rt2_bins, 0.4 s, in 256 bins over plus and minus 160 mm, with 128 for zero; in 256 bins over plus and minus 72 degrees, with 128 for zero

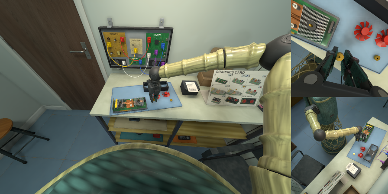R 632 97 106, 0 0 -100, 54 -84 0, 20. Camera 126 20 680, 65 18 -74, 27 -96 0

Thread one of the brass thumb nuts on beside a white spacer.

0 104 194 136 128 128 157 219
